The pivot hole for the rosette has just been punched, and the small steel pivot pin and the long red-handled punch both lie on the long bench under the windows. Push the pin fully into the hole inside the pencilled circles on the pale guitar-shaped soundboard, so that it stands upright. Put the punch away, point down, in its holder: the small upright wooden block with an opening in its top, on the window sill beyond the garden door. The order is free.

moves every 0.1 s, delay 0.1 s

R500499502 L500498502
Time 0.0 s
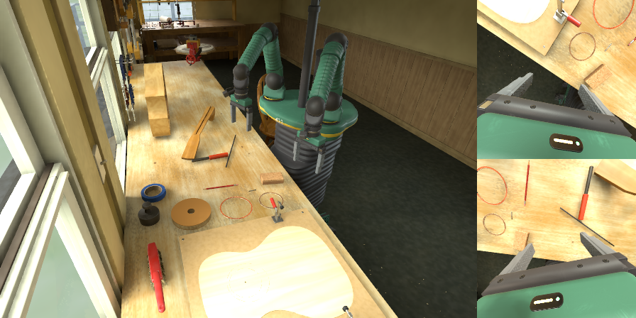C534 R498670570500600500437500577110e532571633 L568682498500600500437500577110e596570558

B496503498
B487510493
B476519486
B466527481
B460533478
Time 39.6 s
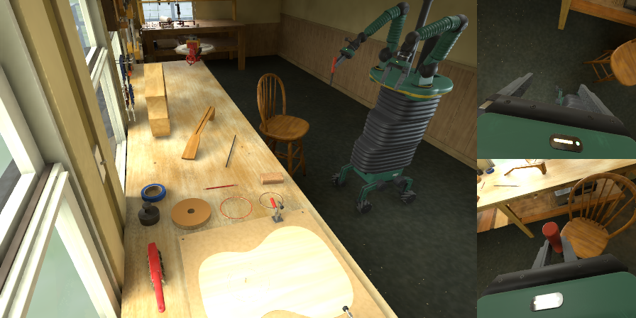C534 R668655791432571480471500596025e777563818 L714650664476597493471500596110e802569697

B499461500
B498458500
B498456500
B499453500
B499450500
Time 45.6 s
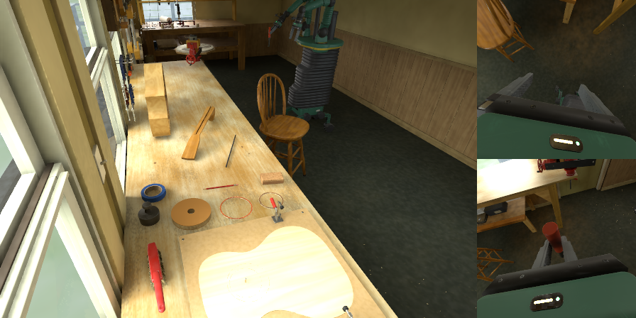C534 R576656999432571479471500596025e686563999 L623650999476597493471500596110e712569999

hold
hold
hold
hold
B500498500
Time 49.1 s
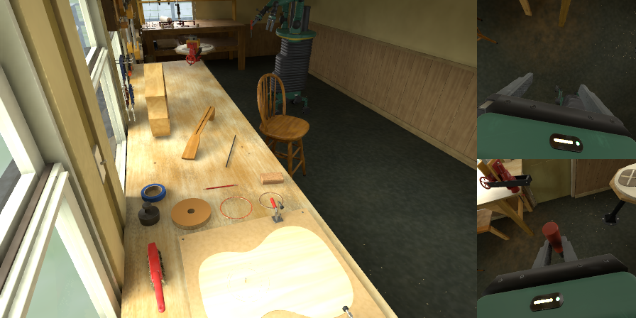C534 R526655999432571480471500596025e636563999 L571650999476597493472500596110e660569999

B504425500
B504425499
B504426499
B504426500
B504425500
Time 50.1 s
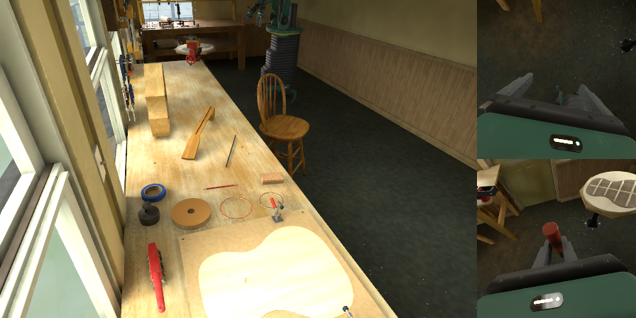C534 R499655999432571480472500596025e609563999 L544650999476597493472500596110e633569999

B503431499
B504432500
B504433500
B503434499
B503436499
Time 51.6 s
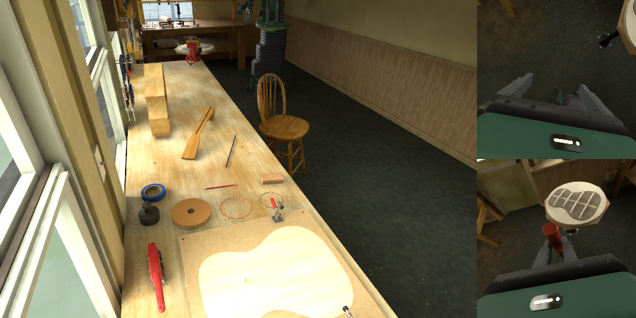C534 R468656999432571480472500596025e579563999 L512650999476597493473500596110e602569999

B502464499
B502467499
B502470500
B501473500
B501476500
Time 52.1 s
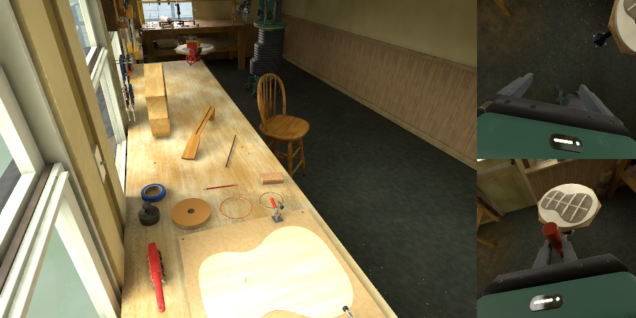C534 R461656999432571480472500596025e572563999 L506650999476597493473500596110e595569999

B501480500
B501484500
B501487500
B501490500
B500493500
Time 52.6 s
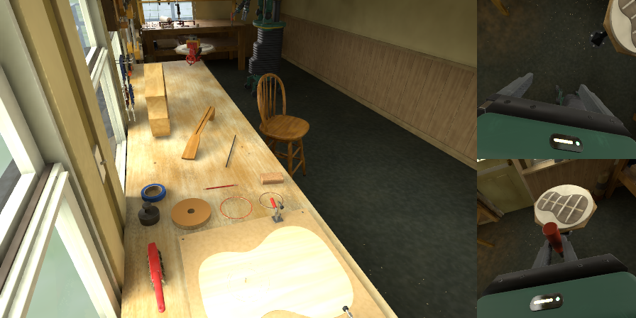C534 R458656999432571480472500596025e569563999 L503650999476597493473500596110e592569999

hold
hold
hold
hold
hold
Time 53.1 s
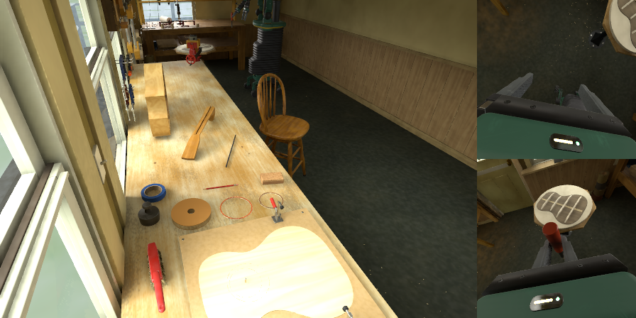C534 R458655999432571481472500596025e569563999 L503650999476597493473500596110e592569999

hold
hold
hold
B501497500
B504492500
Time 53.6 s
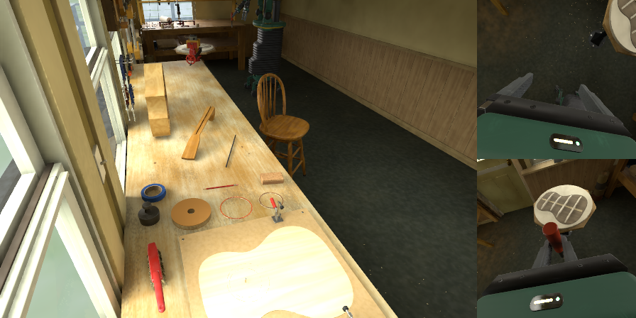C534 R458655999432571481472500596025e568563999 L503650999475597493473500596110e592569999

B506487500
B508483499
B510479499
B512474500
B514470499
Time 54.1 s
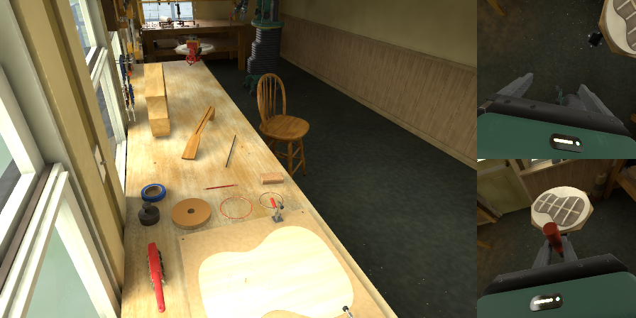C534 R452655999432571481472500596025e563563999 L496650999475597493473500596110e586569999

B516466499
B517462499
B519457499
B521454499
B523451499
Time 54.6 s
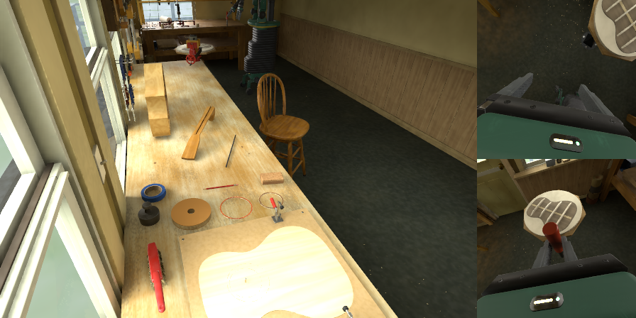C534 R437655999432571481473500596025e549563999 L481650999475597494473500596110e572569999

B524448498
B525445498
B526443499
B527440499
B528438498
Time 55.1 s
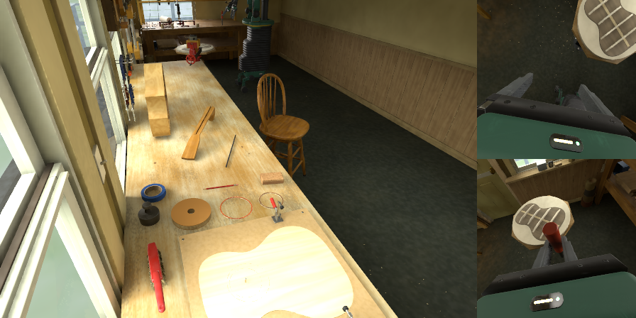C534 R413655999432571481473500596025e523563999 L456650999475597494474500597110e545569999

B529437498
B530436498
B530435498
B530434498
B531433498
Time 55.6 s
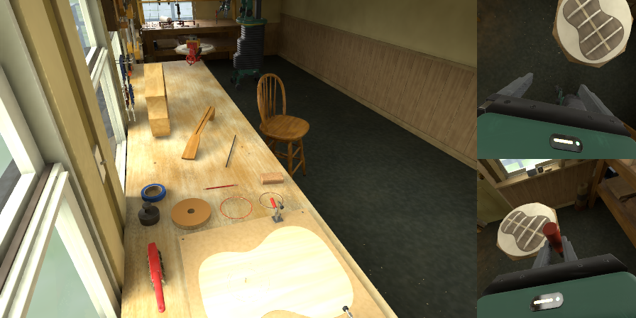C534 R388655999432571482474500597025e498563999 L430650999475597494475500597110e519569999

B531433499
B530434499
B530435498
B529436498
B529438498
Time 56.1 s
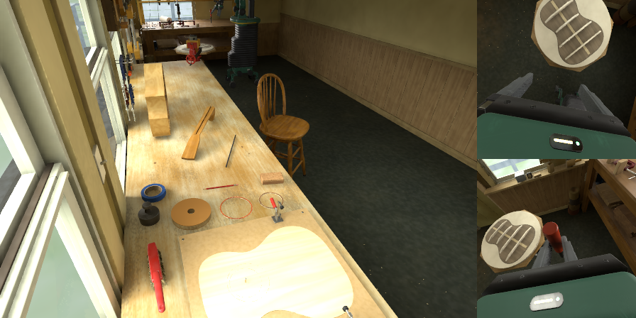C534 R362656999431571482475500597025e473563999 L403650999475597494475500597110e493569999

B528440498
B527441499
B526443499
B525446498
B523449498
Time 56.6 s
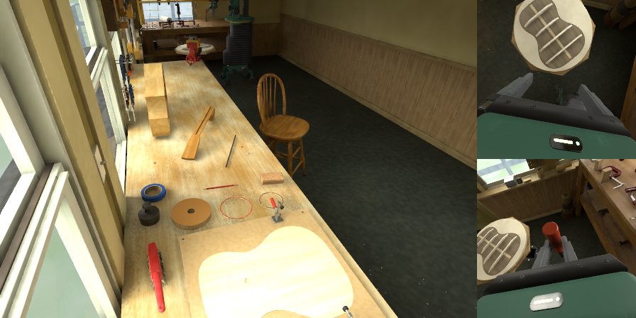C534 R340656999431571483475500597025e451563999 L380650999475597494476500597110e470569999

B522452499
B521456499
B519459499
B517463499
B515467499
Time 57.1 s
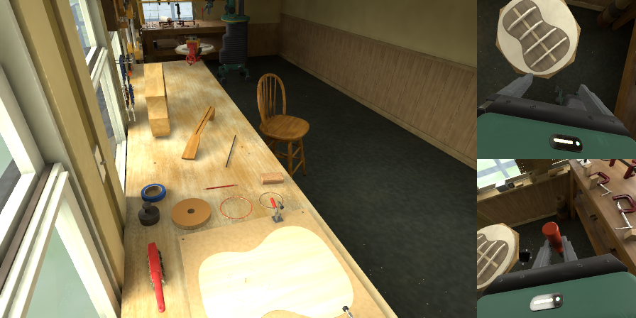C534 R323656999431571483476500597025e435563999 L363650999475597494476500597110e454569999

B513471499
B511475499
B509480500
B507485500
B505490500
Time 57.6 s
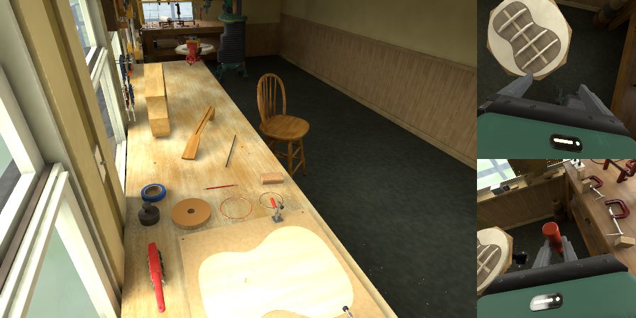C534 R315656999431571483476500597025e426563999 L354650999475597494476500597110e445569999

B503494500
hold
hold
hold
hold
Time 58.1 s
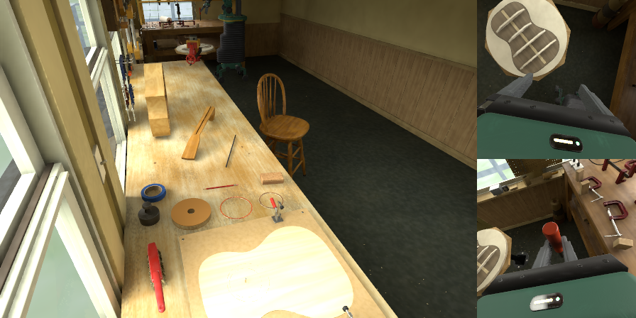C534 R314655999431571483476500597025e425563999 L353650999475597494476500597110e444569999

hold
hold
B501500500
B504500500
B508499500
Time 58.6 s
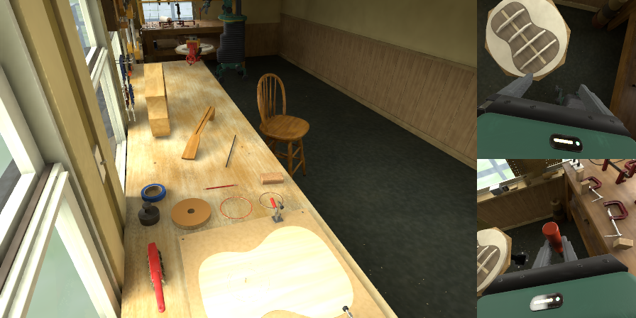C534 R313655999431570483476500597025e424563999 L353650999475597494476500597110e443569999

B513498501
B519498501
B524497501
B528496501
B533496501
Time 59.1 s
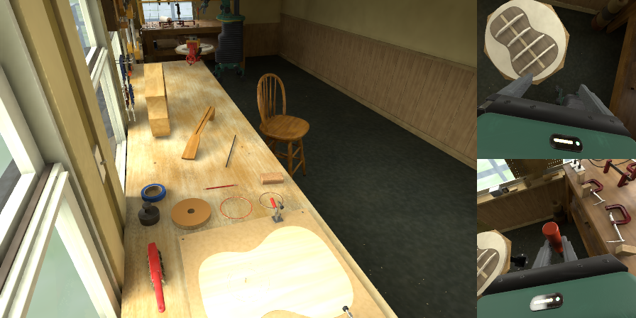C534 R302655999431571483476500597025e413563999 L342650999475597494476500597110e432569999

B537496501
B541495501
B546495502
B550494502
B553493502
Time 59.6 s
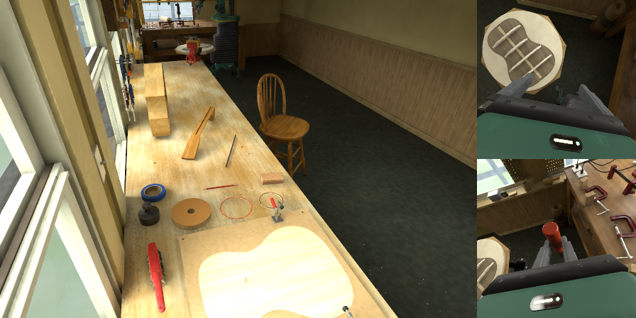C534 R281655999431570483475500597025e394563999 L322650999475597494476500597110e414569999

B556493502
B559493502
B562493502
B565492502
B567492503
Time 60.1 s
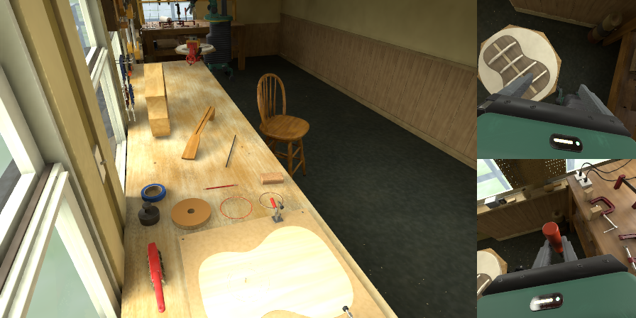C534 R245655999431571482474500597025e355563999 L286650999475597494475500597110e376569999

B569492503
B570492502
B571491502
B572491503
B573491503
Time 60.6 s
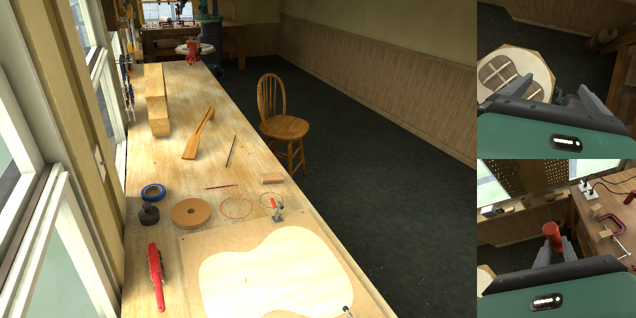C534 R205655999432571481473500596025e315563999 L248650999475597493474500596110e337569999

B573492503
B572492503
B572491502
B571491502
B569492503
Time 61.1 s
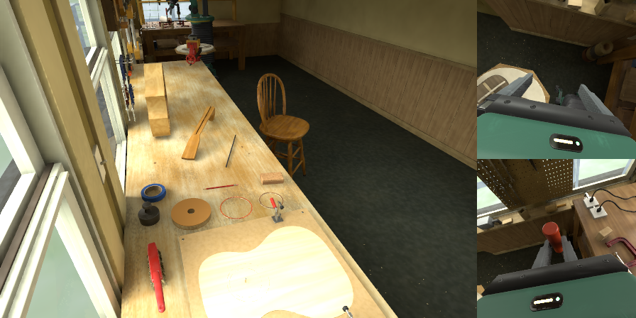C534 R165655999432571481472500596025e275563999 L209650999476597493473500596110e298569999

B568492503
B566492502
B564492502
B561493502
B558493502
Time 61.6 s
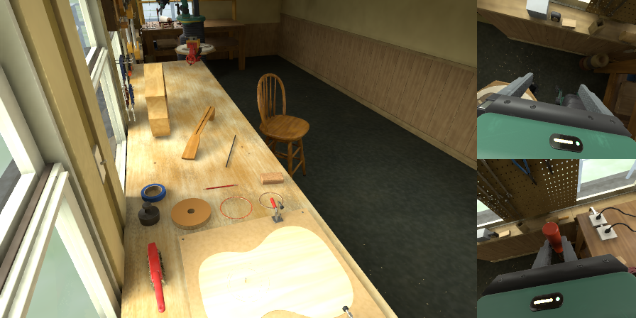C534 R128656999432571480471500596025e239563999 L174650999476597493472500596110e263569999

B555493502
B552494502
B548495502
B544495502
B540495502
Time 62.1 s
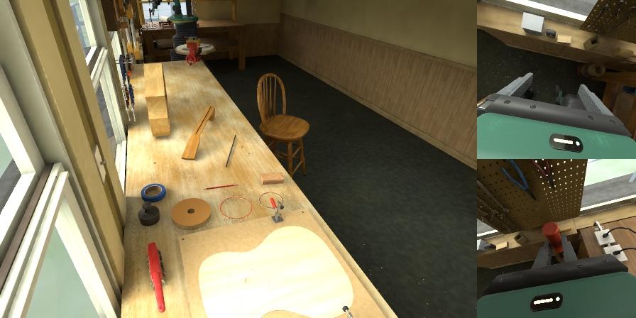C534 R100656999432571479471500596025e211563999 L147650999476597493471500596110e236569999

B536495501
B532496501
B527497501
B521497501
B516498500
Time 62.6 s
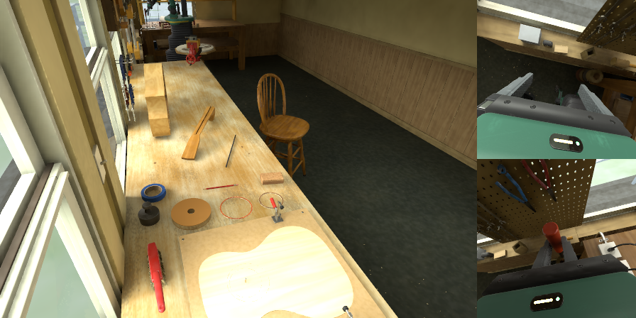C534 R084656999432571479470500595025e194563999 L131650999476597493471500596110e220569999

B512499500
B507499500
hold
hold
hold
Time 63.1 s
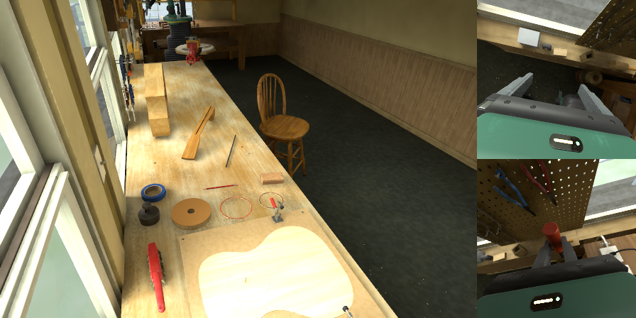C534 R081656999432571479470500595025e190563999 L128650999476597493471500596110e216569999

hold
hold
hold
hold
Re498500506
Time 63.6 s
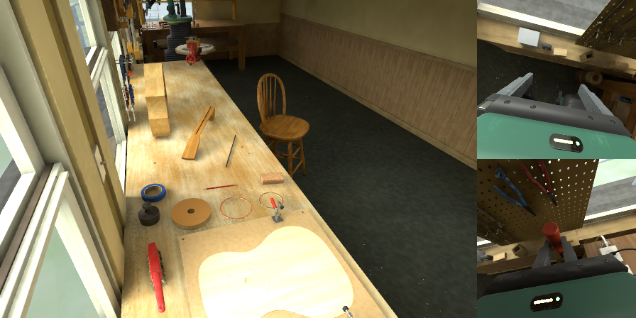C534 R081656999432571479470500595025e190563999 L128650999476597493471500596110e216569999

hold
Re497500508
hold
Re498500507
hold
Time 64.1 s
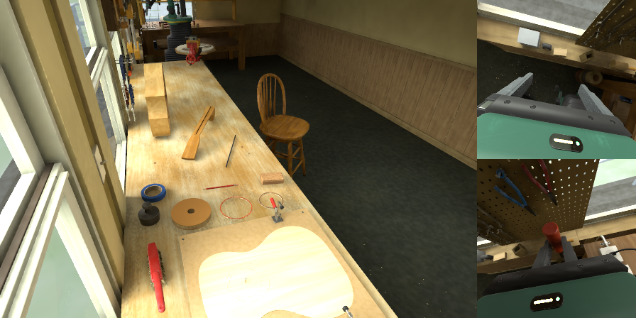C534 R081656999432571479470500596025e189563999 L128650999476597493471500596110e216569999

Re498500507
hold
Re498500506
hold
Re498501507
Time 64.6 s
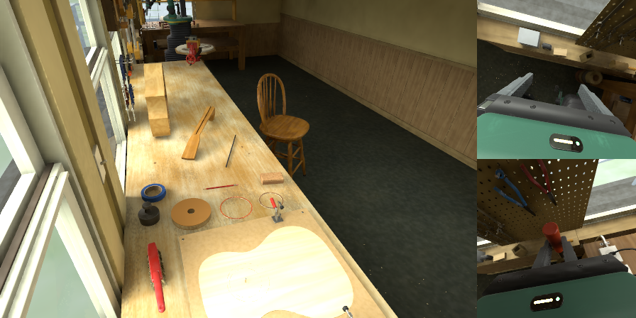C534 R081655999432571479470500595025e189563999 L128650999476597493471500596110e216569999

hold
Re497500508
hold
Re497501510
R500502491
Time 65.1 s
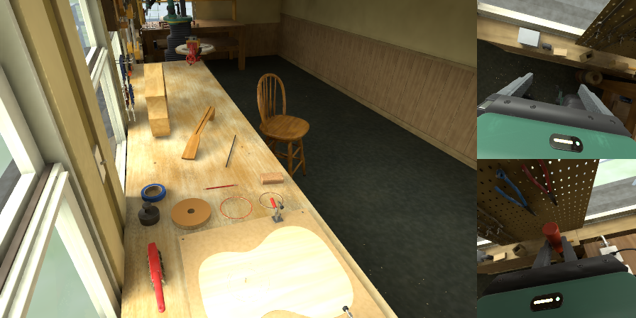C534 R081655999432571479470500596025e188563999 L128650999476597493471500596110e216569999

R498507471
R496513458500499500500
R496515451500498500500
R497514450
R497513451499498501500
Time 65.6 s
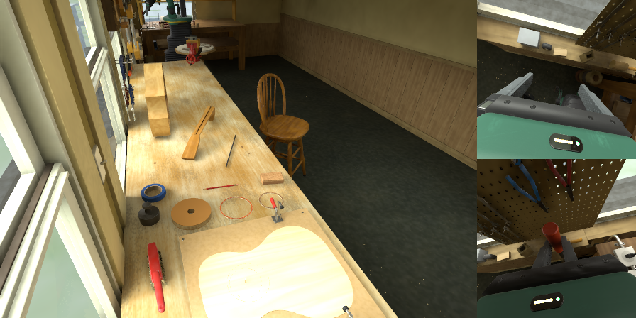C534 R079663999433571479469499595025e177564999 L128650999476597493471500596110e216569999

R497513451499498501500
R497514450
R496513450499499501500
R496513450499498500500
R497514450
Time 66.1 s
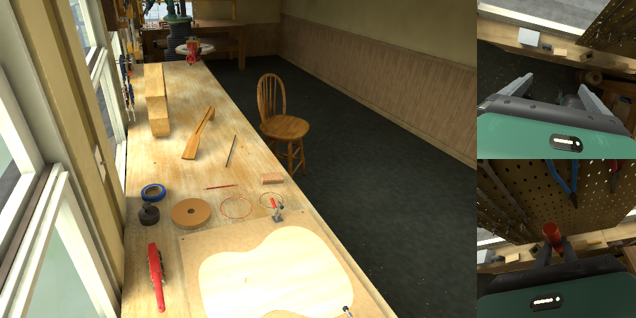C534 R077671999434571476466500594025e164570999 L128650999476597493471500596110e216569999

R497514450500498501500e474519474
R496513450500498501500e471521478
R495513452499498500500e474524477
R495515453499498500500e477526476
R495516457e480527476
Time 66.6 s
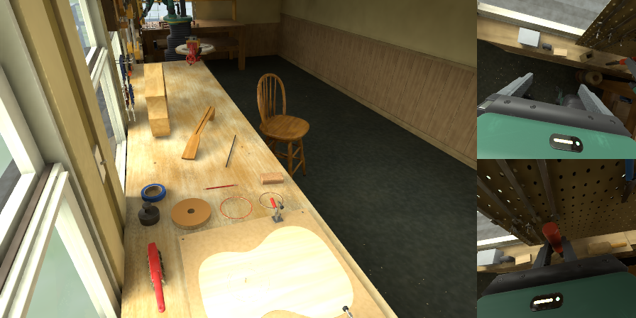C534 R074681999434571475464500593025e151582999 L128650999476597493471500596110e216569999

R494517464499498501500e481528479
R492520473e483527481
R490523483
R489525490
R490522496500500500500
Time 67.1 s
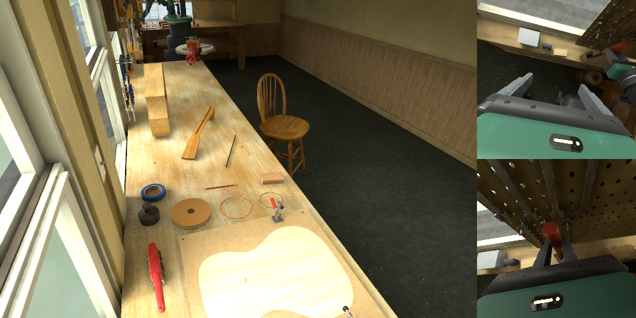C534 R070692999435571473462500593025e143593999 L128650999476597493471500596110e216568999

R494511500
R499502502
hold
hold
hold
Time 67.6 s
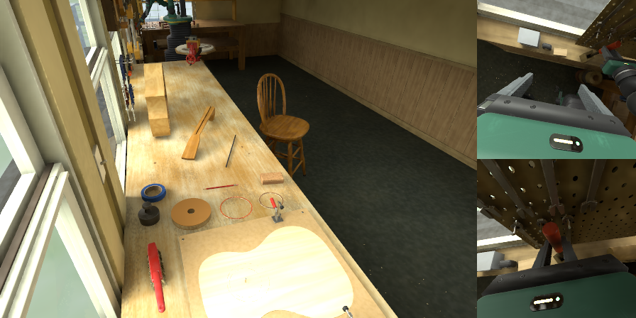C534 R068696999435571474462500593025e141598999 L128650999476597493471500596110e216568999

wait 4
R501497502
hold
hold
R501506501e495507499
R501515501e493512497
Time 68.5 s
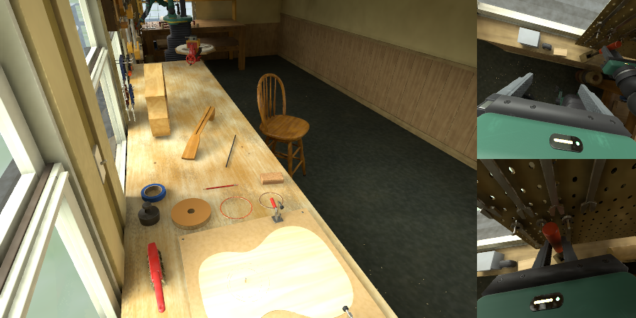C534 R068697999435571474462500593025e141599999 L128650999476597493471500596110e216569999

R501521502
R501524501
R501526501e492519493
R501526501e491520495
R501526502
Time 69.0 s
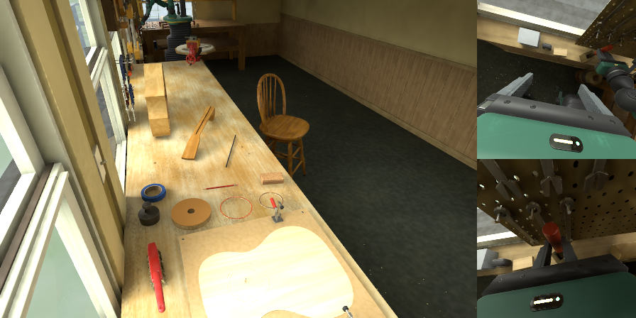C534 R068710999435571474463500593025e137608999 L128650999476597493471500596110e216568999

R501525502
R501519501
R501514501
R501510502
R501507502e494509502
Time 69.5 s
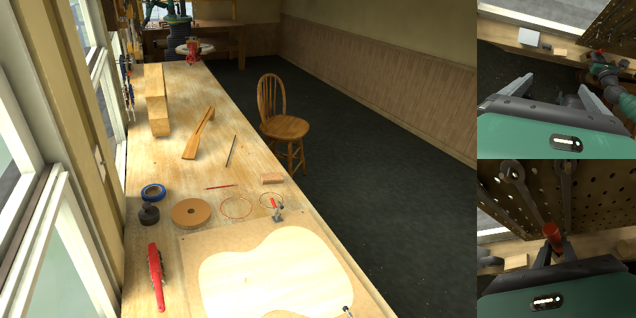C534 R068721999435571474462500593025e136615999 L128650999476597493471500596110e216569999

hold
hold
hold
hold
hold
R501499501500500500529
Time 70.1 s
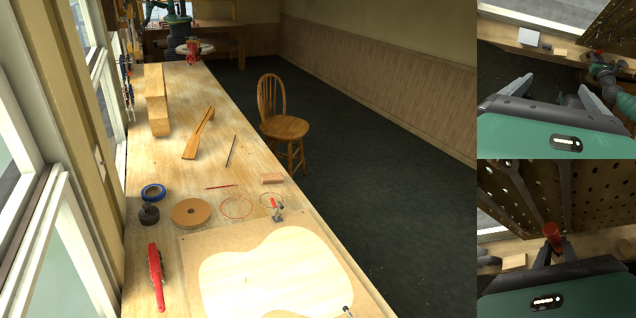C534 R068723999434571474462500593025e134617999 L128650999476597493471500596110e216569999

hold
hold
R501499502
R503497502
R510488505
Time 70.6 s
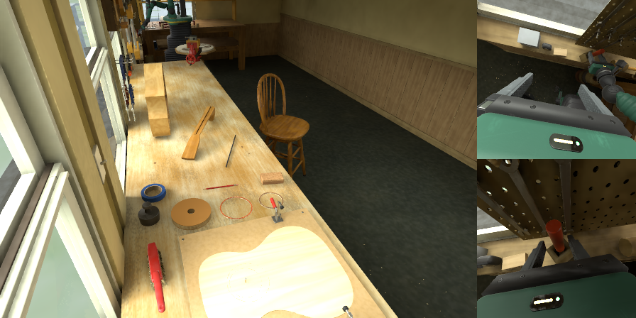C534 R068723999434571474462500593054e134617999 L128650999476597493471500596110e216569999

R519479508
R523474510
R525473511500500500526
R527472512
R530471512
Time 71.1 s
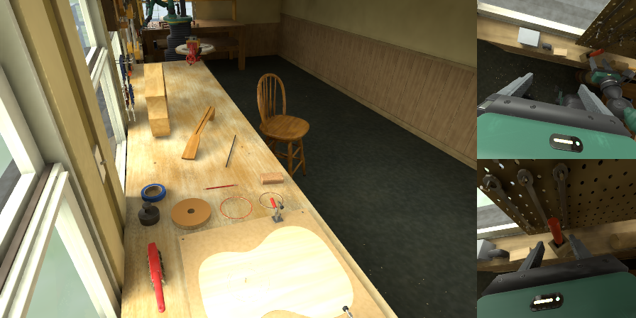C534 R080711999434571473462500593074e139602999 L128650999476597493471500596110e216569999

R535468514e515469514
R539466516
R540466517e519468518
R538468516e519472517
R524479511
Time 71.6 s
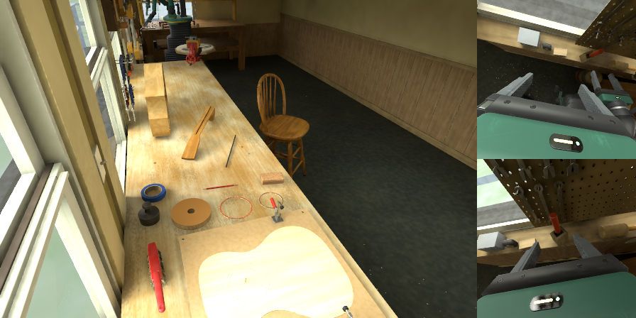C534 R099694999434570473462500592080e149585999 L128650999476597493471500596110e216568999

R509492505
hold
hold
hold
hold
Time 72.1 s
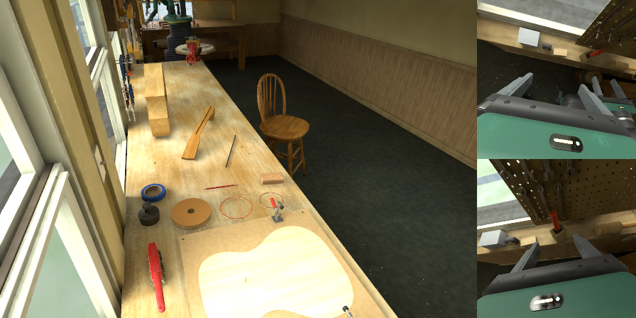C534 R101693999435571473462500593080e150583999 L128650999476597493471500596110e216569999

hold
hold
hold
hold
hold
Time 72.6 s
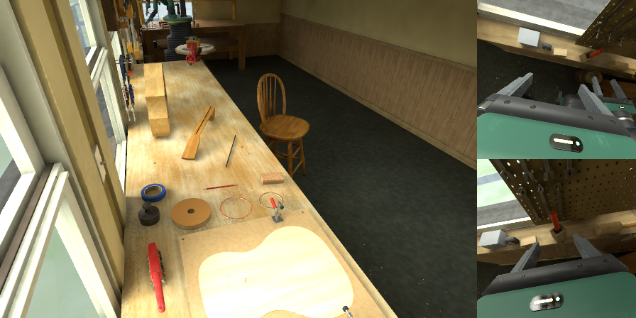C534 R101693999434571474462500593080e150583999 L128650999476597493471500596110e216568999

hold
hold
hold
hold
hold
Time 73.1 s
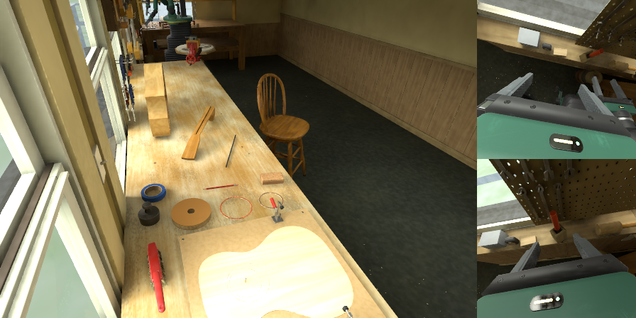C534 R101693999434571474462500593080e150583999 L128650999476597493471500596110e216568999

done
